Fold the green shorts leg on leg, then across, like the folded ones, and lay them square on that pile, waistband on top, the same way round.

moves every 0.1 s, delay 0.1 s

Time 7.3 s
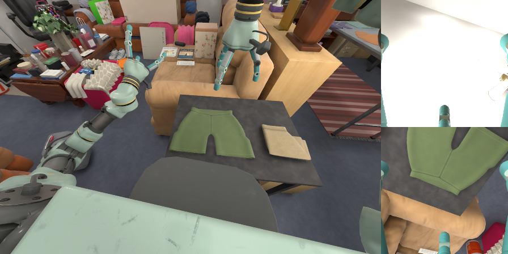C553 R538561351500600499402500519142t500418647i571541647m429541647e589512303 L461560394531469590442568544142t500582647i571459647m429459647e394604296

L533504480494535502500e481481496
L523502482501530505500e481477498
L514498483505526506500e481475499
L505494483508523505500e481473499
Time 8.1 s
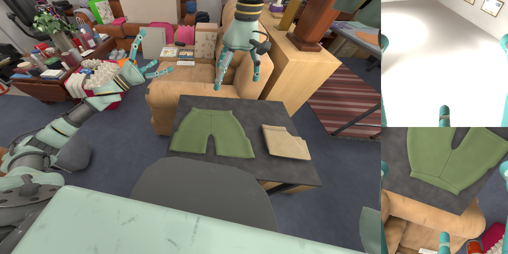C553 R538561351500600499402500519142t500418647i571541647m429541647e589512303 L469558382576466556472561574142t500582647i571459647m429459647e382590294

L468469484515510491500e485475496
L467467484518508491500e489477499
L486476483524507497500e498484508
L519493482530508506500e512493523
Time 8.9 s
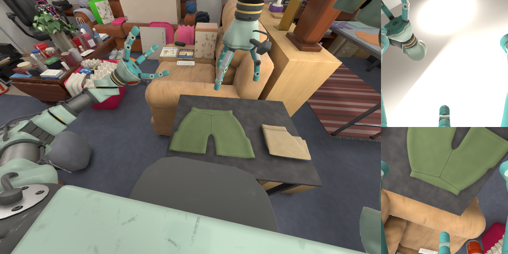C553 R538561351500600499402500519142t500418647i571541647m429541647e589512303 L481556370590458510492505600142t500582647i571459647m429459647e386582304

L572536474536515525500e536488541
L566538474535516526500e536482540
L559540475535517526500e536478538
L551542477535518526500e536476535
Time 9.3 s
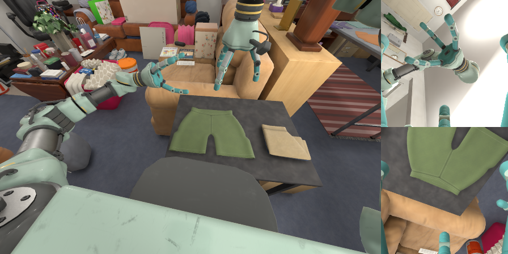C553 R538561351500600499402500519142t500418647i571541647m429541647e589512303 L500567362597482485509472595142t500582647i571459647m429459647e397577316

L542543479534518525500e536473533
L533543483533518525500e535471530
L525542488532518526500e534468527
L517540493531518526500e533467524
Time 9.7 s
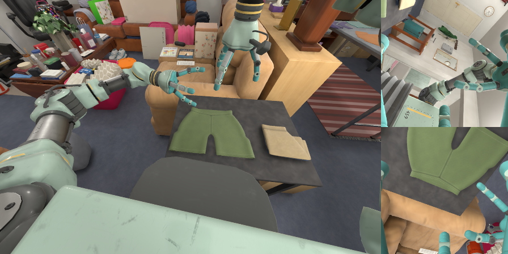C553 R538561351500600499402500519142t500418647i571541647m429541647e588512303 L511583356592517465538446575142t500582647i571459647m429459647e407569325

L509538498530518526500e533466522
L502535503529518525500e532465519
L496531508528517525500
L491526512526516525500
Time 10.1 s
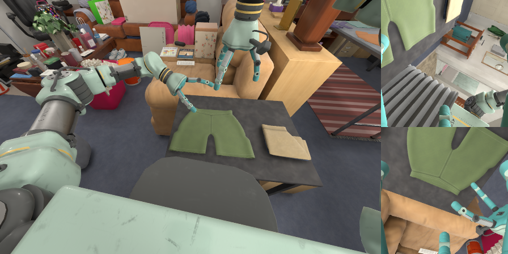C553 R538561351500600499402500519142t500418647i571541647m429541647e588512303 L512596356575552460566440546142t500582647i571459647m429459647e416558331

L486521516525515525500
L483516519523514524500
L480511522522513523500
L478506523520512522500
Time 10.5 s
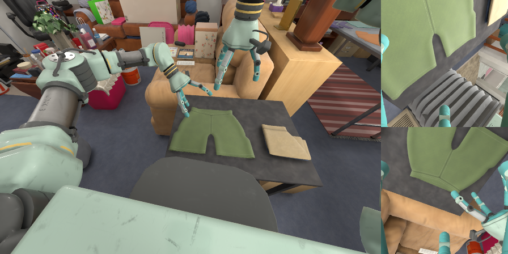C553 R538561351500600499402500519142t500418647i571541647m429541647e588511303 L507603362552579467585452520142t500582647i571459647m429459647e424547334

L477502524519511521500
L476498524517509521500
L476495523516508519500
L477492522515507518500
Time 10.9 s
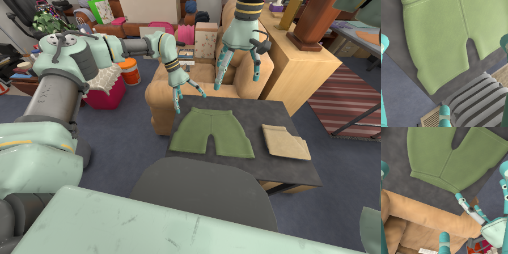C553 R538561351500600499402500519142t500418647i571541647m429541647e588511303 L498604371527594481596472500142t500582647i571459647m429459647e429538335

L479490521513507517500
L481489520512506515500
L482488518510505513500
L484489515509504512500
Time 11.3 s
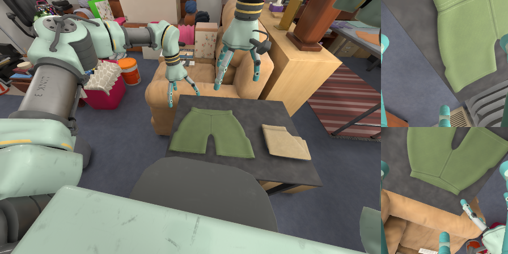C553 R538561351500600499402500519142t500418647i571541647m429541647e588511303 L491601378511599492599489491142t500582647i571459647m429459647e434531334

L486489513508503510500
L489490509506502508500
L491491507505502506500
L494494505503501505500
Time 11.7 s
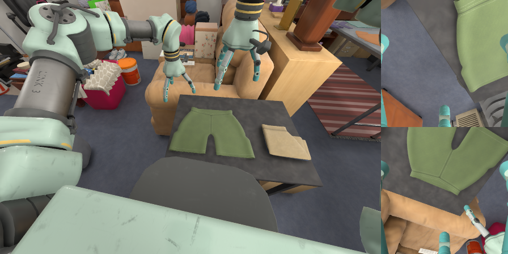C553 R538561351500600499402500519142t500418647i571541647m429541647e588511303 L487598382503600498599497489142t500582647i571459647m429459647e436527334

L496496503502501503500
hold
hold
hold
hold
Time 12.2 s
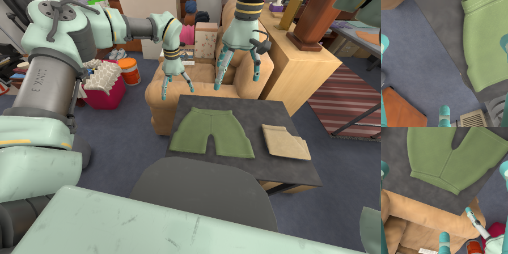C553 R538561351500600499402500519142t500418647i571541647m429541647e588511303 L486598383500600500599500488142t500582647i571459647m429459647e436526334

hold
L501498497
L501497497
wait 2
L500498498
hold
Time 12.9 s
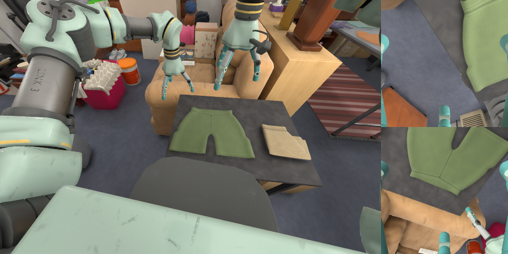C553 R538561351500600499402500519142t500418647i571541647m429541647e588511303 L486597382500600500599500488142t500582647i571459647m429459647e436526333

hold
R499500498t500502501i497499501m503499501 Lt500498501i497502501m503502501
R498502497t500508503i489494504m511494504 L501499499t500492503i489506504m511506504
R494505496t500504501i497498501m503498501 L502500499t500496501i497502501m503502501
R491508495t500508502i490494503m510494503 L503501499t500492502i490506503m510506503
R488512493t500498498i503501498m497501498 L505502500t500502498i502499498m498499498
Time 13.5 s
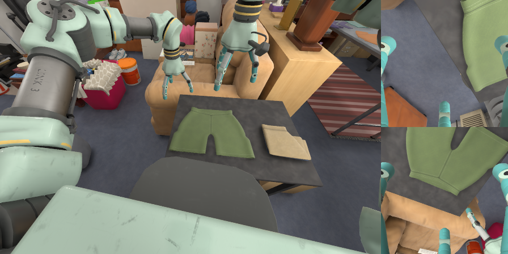C553 R536562350500600499402500519133t500424649i564537649m436537649e588512303 L487598383500600500599500488134t500576649i564463649m436463649e437526334

R485515492t500500498i501501498m499501498 L506503500t500500498i501499498m499499498
R482518490t500500498i503502497m497502497 L507503501t500500498i502499497m498499497
R479521489500499500500t500504499i500500498m500500498 L508504501t500496499i499500498m501500498
R476525488t500505500i498499499m502499499 L509505501t500495500i498501499m502501499
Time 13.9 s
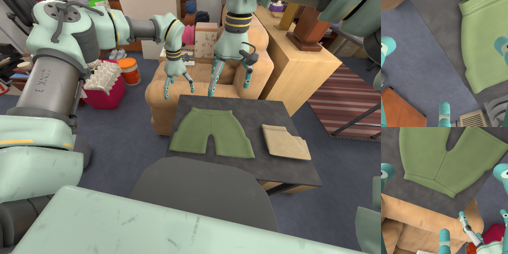C553 R530569347500600499402500519131t500427647i564537647m436537647e587516305 L489599383500600500599500488130t500573647i563463647m437463647e439527334

R473527488t500505500i497498500m503498500 L510506501t500495500i496502500m504502500
R471530487i496498500m504498500 L510507501i496503500m504503500
R470531486i496498500m504498500 L511508501t500498500i496503500m504503500
R469533485500499501500t500501500i496498500m504498500 L511509501t500498500i496503500m504503500
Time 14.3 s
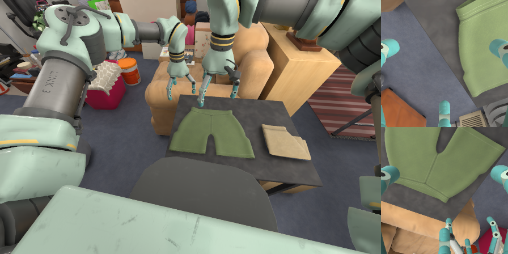C553 R521579344500600499402500518122t500431647i560535647m440535647e583522309 L492602384500600500599500488120t500569647i559466647m441466647e442529335

R468534485t500506500i496498500m504498500 L512509501t500498500i495502500m505502500
R468535485t500502500i496497500m504497500 L512510501t500497500i496502500m504502500
R468536485500499500500t500506500i496497500m504497500 L512512501t500493500i495502500m505502500
R468536486t500501500i496497500m504497500 L512513501t500497500i496502500m504502500
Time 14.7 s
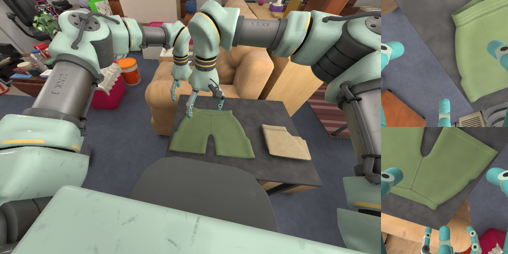C553 R511590340500600499401500517111t500436647i555532647m445532647e577529313 L496606385500600500599500488109t500563647i553469646m447469646e446532336

R469536486500498500500t500506500i496498500m504498500 L512513502t500494500i495503500m505503500
R469536487t500502500i496498500m504498500 L512514501t500498500
R471535488t500506500i496498500m504498500 L512514501t500494500i496503500m504503500
R473533489501499500500t500502500i496498500m504498500 L511515501t500498500i497502500m503502500
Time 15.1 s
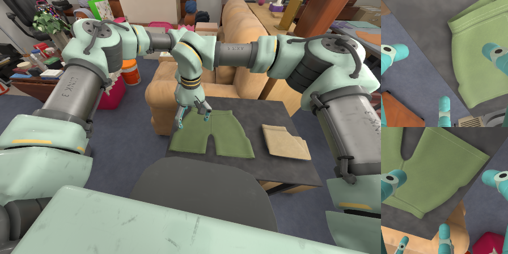C553 R502601336500600499401500516102t500440647i551530647m449530647e569537316 L499610386500600500599500488100t500560647i549471646m451471646e450535337

R474532489t500506500i496497500m504497500 L511515500t500497500i496503500m504503500
R476531490t500502500i496497500m504497500 L510516500t500497500m503502500
R478529491500499501500t500506500i496497500m504497500 L510515500t500496500i495503500m505502500
R480527492t500502500i496498500m505498500 L509516500t500496500
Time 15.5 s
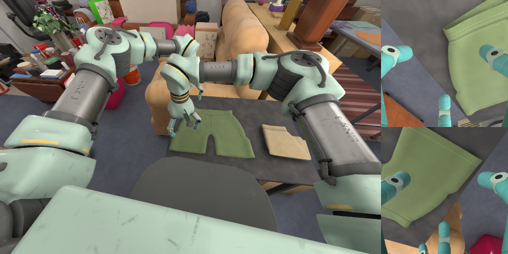C553 R494611333501600500401501515092t500445647i546526647m453526647e562544318 L502615386500600499599500488091t500555647i545474646m455474646e453539338

R482526493t500506500i495498500m505498500 L509515499t500493500i495502500m505503500
R484524494501499500500t500502500i495498500m504498500 L508515499t500497500m503502500
R485522495t500506500i496498500m504497500 L508514499t500496500i496502500m504503500
R487519496501499500500i496498500m504498500 L507513499t500495500
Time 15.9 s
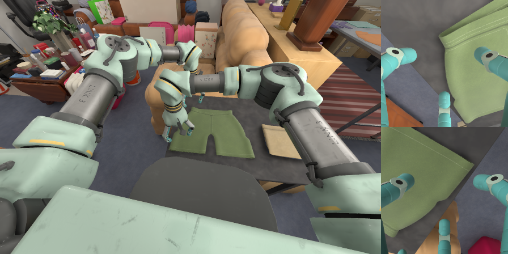C553 R488619332500600500401500514081t500450647i541524647m458524647e556550318 L505621386500600500599500488081t500550647i541476646m459476646e456543338

R489517496500499500500t500505500i496497500m504497500 L506513499i496503500m504503500
R492515497t500505500i496497500m504498500 L505512499t500495500
R493513497t500505500i496497500m504498500 L504511498t500495500i496503500m504502500
R494512498500499501500t500505500i496498500m504498500 L504509498t500495500m504502500
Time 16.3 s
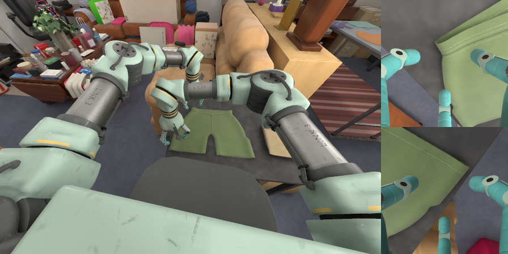C553 R485625331500600500401500513070t500456647i537521647m463521647e553554318 L507625387500600500599500488070t500544647i537479646m463479646e459546338

R495510498t500505499i493496499m507496499 L503509498t500496499i496502499m504502499
R496508499t500514496i483490495m517490495 L503507498t500488497i485508496m515508496
R497506498t500505500i496498500m504498500 L503505499t500495500i496502500m504502500
Rt500501500i499499500m501499500 L502503499t500497501i498501501m501501501
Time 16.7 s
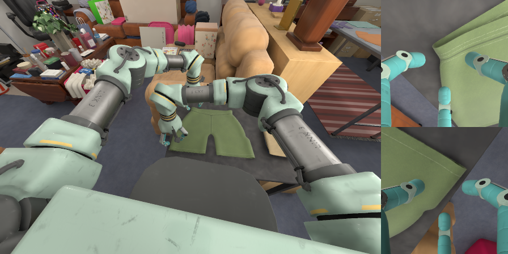C553 R483628331500600500401500512044t500467645i525514644m475515644e551557318 L508628386500600500599500488049t500534645i527484645m473484645e460548338

R499501499t500498502i505503503m495503503 Lt500498500i497502500m503502500
R500500499m498501501 Lt500501500i501499501m499499501
Ri502501501 Lt500500501
Lt500501501
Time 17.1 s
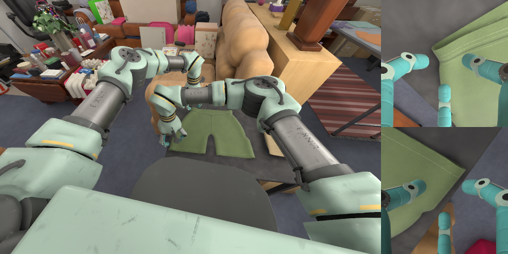C553 R483629331500600500401500512053t500465647i530517647m470517646e551557318 L508629387500600500599500488052t500535647i529483646m471483646e460549338

hold
Lm499500500
hold
hold
L500499498
R501498499
R501497498
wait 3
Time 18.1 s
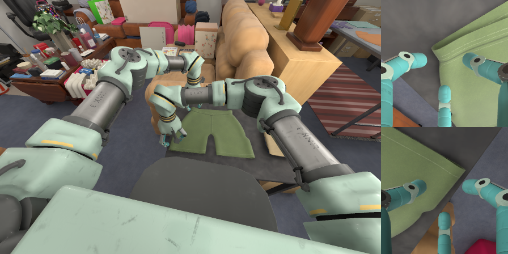C553 R483628331500600500401500512053t500465647i530517647m471517646e551557318 L508629387500600500599500488053t500535647i530483647m470483647e460549338

hold
R501502499500500499500t500499500m499501500 L500502498501501500500i501500500
R500506499500501499500i501501500m498501500 L498505498501503499500t500501500i502499500m499499500
R499509499500502498500 L497509497500505499500
R499510499t500499500i501501500m498501500 L496510498500506498500t500502500m498499500
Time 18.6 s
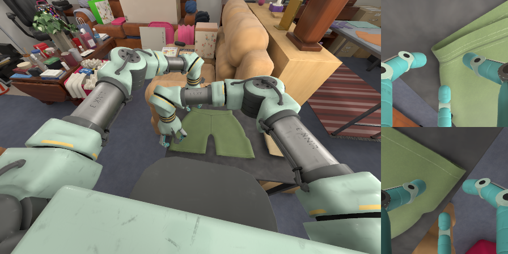C553 R483630331501600500401501514055t500464647i531518647m469518647e550558318 L507631386501600500599499484056t500536647i531482647m469482647e459550338

R499510499500503498500t500499500 L497510498500507498500
R500510498t500498500i501501500 L497509498500507498500t500502500i501499500
R500511498500503499500 L497509497500507499500
R500510498500502499500 L497510497500506499500
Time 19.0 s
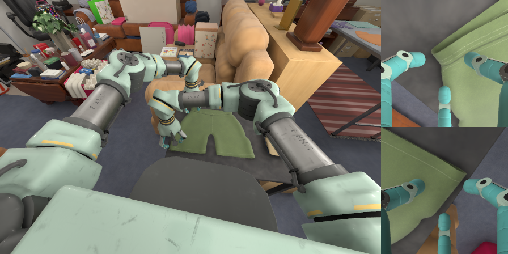C553 R483634330503600499401503516058t500463647i532519647m468518647e549560317 L506634386503600500597497478059t500538647i532481647m468482647e457552338

R500509499 L498509498
R500507499 L499508498
R500507499 L500506499
R500506499 L500506498
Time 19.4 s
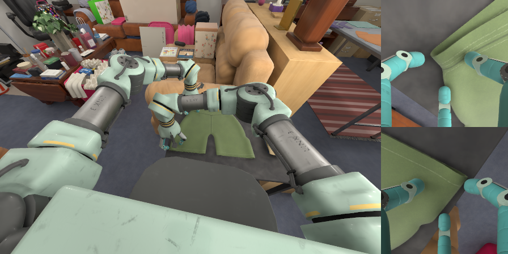C553 R482637331503600499402503517058t500462647i532519647m468519647e548562317 L506637386503600499597497475059t500538647i532481647m468482647e457554338

R500506499 L501506498
R501506499 L500505498
L500503499
R501502499i501500500
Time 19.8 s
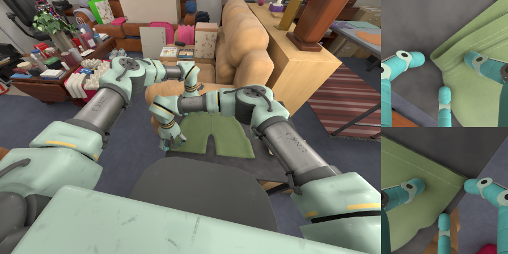C553 R482639330503600499401503517058t500462647i532519646m468519647e547564317 L506639386503600500597497475059t500538647i532481647m468482646e457555338

hold
Lm499499501
Rm499500500
Lt500499499
L501502498i500501500
R502501499t500507498i493496498m508496498 Lt500493498i493505498m507504498
R503500499t500514496i484491495m516491495 L502501498t500487497i484510495m516509495
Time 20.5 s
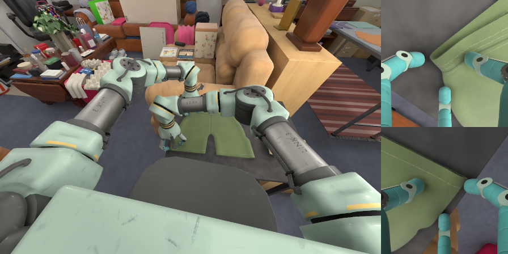C553 R482639331503600499401503517058t500462647i532519646m468518646e547564317 L506639386503600499597497475058t500537646i532481647m468482646e458556339

R504500499t500522493i474485489m525485489 L503501498t500479493i475515489m526514489
R504498498t500523491i473484486m527484486 L504499498t500477491i473515486m528516486
R504498498t500516494i482489491m518489491 L504498497t500483494i482510491m519511491
R504498498t500505500i496497501m504498501 L504497497t500494500i495502500m505503500
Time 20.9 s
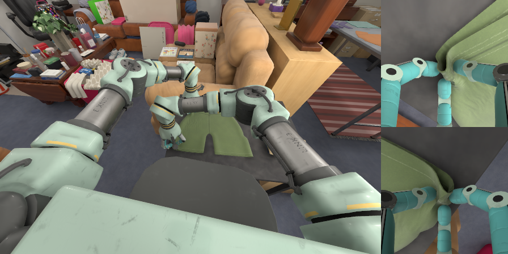C553 R483639331503600499402503517004t500486639i507503636m492503636e548564317 L506639386503600499597497475004t500514639i506497635m493496636e458556338

R504498498t500499504i502502505m499502505 L504497498t500500504i504498506m497498506
R504498498t500498503i503503504m498503504 L504498498t500502503i505498506m496497505
R504498498t500496502i505504504m495504504 Lt500504502i507497505m494496505
R504498498t500482506i506504505m494504505 L503499497t500518506i507496505m493496505
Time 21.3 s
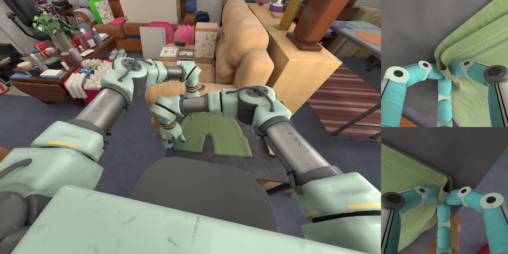C553 R484639330503600499401503517008t500485643i509505641m491505641e549564317 L508639386503600500597497475008t500515643i509495641m491494641e459556338

R504499498t500474504i486492498m513492498 L503499497t500537506i490506498m510506498
R504499499t500492499i474485493m526485493 L504499497t500514501i475515492m525515492
R504500499t500503497i480488494m520489494 L504501497t500502499i481511494m519511494
R504500499t500512500i512509502m488510502 L504501497t500489498i509493503m491493503
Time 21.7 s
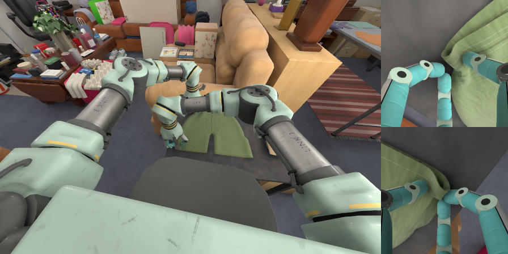C553 R485639330503600500402503517011t500468646i504499645m495498645e551564317 L508639386504600500597496475016t500537647i505501644m494501644e459556338

R504499498i514513501 L503500498t500488500i511488502m489488502
Ri510510501m490511501 L502500498t500489501
R502499498t500497500i489495499m510495499 Lt500501500i497501500m503501500
Rt500499498i481490495m518490496 L500500498t500498497i486508495m513508495
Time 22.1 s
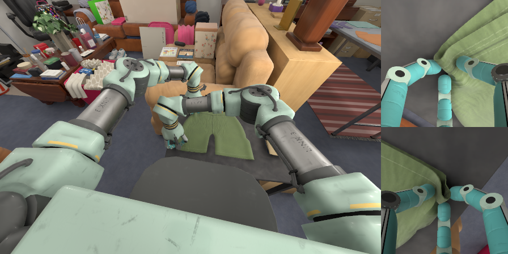C553 R486639330503600499401503517021t500478646i515508646m486508646e551563317 L510639385504600500597496474022t500524647i514492646m485491646e460556338

Rt500501498i481489493m518490494 Lt500494496i480511491m519511491
Rt500501499i490494496m510495496 Lt500494498i487507494m513507494
Rt500500499i493498497m507498497 Lt500498500i492503497m508503497
Rt500499500i494499498m506499498 Li494500498m507500498
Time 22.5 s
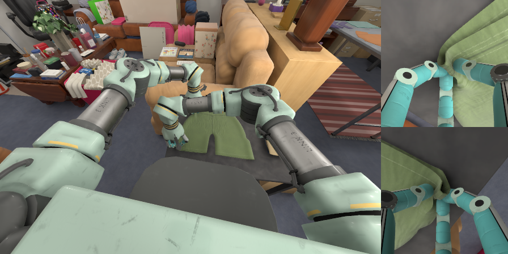C553 R486639330503600499401503517008t500475645i505500646m494501646e551563317 L510639385503600499597497475006t500521644i505500644m494500644e460556338

Ri495500498m505500498 Lt500502501i495500499m505500499
Ri494499498m506499498
R502499499t500503499i490497495m510497495 L501499499t500498500i491502496m509502496
Rt500506499i487495493m512495494 Lt500495499i488504494m512504494
R503499499t500513495i478490485m521490486 L502499498t500488495i480509486m521509486
Rt500520491i470486475m529486476 Lt500482491i473513478m528513478
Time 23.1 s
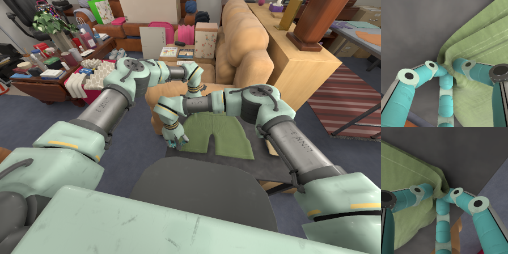C553 R487638330503600499401503517006t500476645i505499647m495500646e552563317 L510639385503600499597497475004t500519644i505501645m494501645e460556338

R503499499t500520490i469486474m530485474 L502498498t500482491i472512477m529513477
Ri468488474m531487475 Li472512477
R503499499t500515493 L502498498t500483491
L502498498i471512477
